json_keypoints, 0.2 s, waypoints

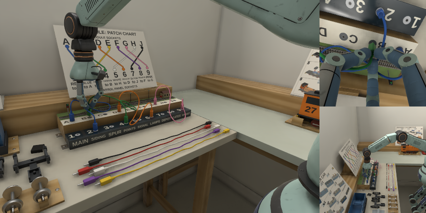R 607 183 110, 0 0 -100, 24 97 0, 7, tips 0 -12 146, 10 5 146, -11 6 146. Base. Camera -39 349 326, 76 -56 -33, -58 -81 4
{"arm": {"points": [607.3, 183.0, 229.9, 604.0, 170.1, 109.8, 610.5, 196.5, 109.9], "thumb": [0.0, -11.5, 146.2], "index": [9.6, 5.2, 146.4], "middle": [-10.7, 6.1, 146.0]}, "base": [0.0, 0.0, 0.000]}

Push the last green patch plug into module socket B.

{"arm": {"points": [606.8, 182.5, 224.8, 604.3, 173.1, 104.8, 609.1, 192.5, 104.8], "thumb": [0.0, -7.2, 144.6], "index": [3.3, 2.0, 143.2], "middle": [-5.4, 2.9, 143.8]}}
